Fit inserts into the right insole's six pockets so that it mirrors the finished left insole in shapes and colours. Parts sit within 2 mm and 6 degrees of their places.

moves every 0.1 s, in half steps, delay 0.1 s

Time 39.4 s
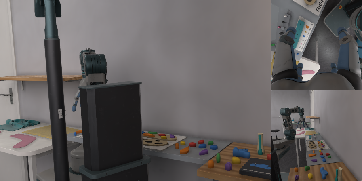C506 R426563667500600500420500440160t500407658i593500658m500593658r407500658e446506598

B558500500
B552500500
B544500500
B534500500
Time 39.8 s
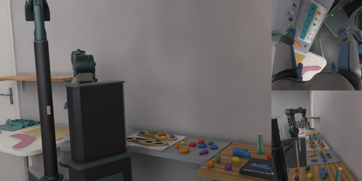C506 R411563688500600500420500440160t500407658i593500658m500593658r407500658e431506619

B523500500
B512500500
hold
hold
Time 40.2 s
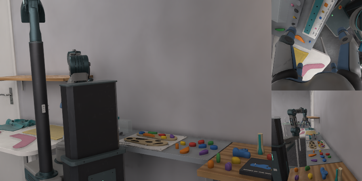C506 R404563697500600500420500440160t500407658i593500658m500593658r407500658e424506628

hold
hold
B500500499
B500500494
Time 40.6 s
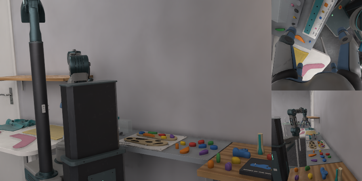C506 R404563696500600500420500440160t500407658i593500658m500593658r407500658e424506628

B500500485
B500500474
R502500501 B500500464
B500500456
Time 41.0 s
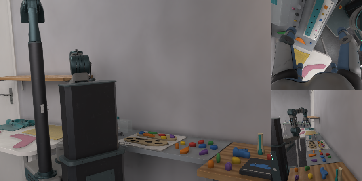C506 R409563697500600500418500443160t500407658i593500658m500593658r407500658e426506628

B500500448
B500500441
R503500499 B500500434
B500500429
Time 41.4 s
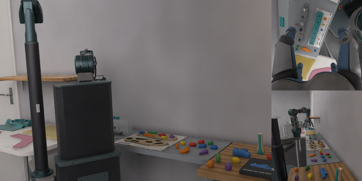C506 R427563698500600500410500457160t500407658i593500658m500593658r407500658e433506627

B500500425
B500500422
B500500420
B500500420
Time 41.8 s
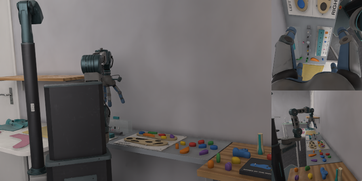C506 R453563694500600500402500478160t500407658i593500658m500593658r407500658e443506624

B500500421
B500500422
B500500425
B500500431
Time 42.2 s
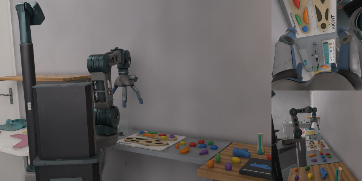C506 R479563684500600500400500502160t500407658i593500658m500593658r407500658e452506618

B500500437
B500500444
B500500451
B500500459
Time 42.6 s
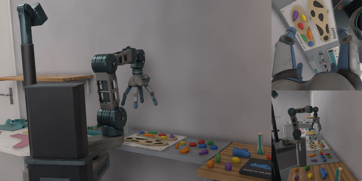C506 R498563672500600500402500522160t500407658i593500658m500593658r407500658e458506612

R497500501 B500500468
B500500478
B500500489
R499500502
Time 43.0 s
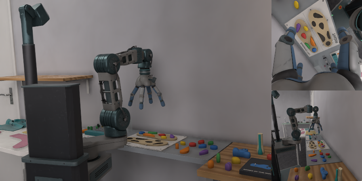C506 R506563664500600500405500532160t500407658i593500658m500593658r407500658e461506608

hold
hold
hold
Rt500502499i503500498m500503498
